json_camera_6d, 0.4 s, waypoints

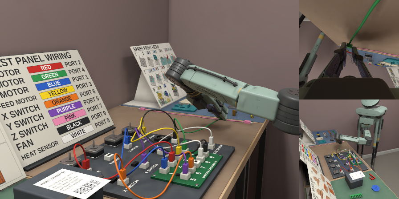R 247 48 1147, 63 54 56, -72 14 68, 15. Base. Camera 1199, 0 -98 -22
{"arm": {"position": [0.247, 0.048, 1.147], "rotation": [-0.289, 0.831, -0.475, -0.721, 0.138, 0.679], "gripper": 0.015}, "base": [0.000, 0.000, 0.000]}

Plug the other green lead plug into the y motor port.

{"arm": {"position": [0.196, -0.051, 1.076], "rotation": [-0.581, 0.567, -0.584, -0.757, -0.112, 0.644], "gripper": 0.007}, "base": [0.000, 0.000, 0.000]}
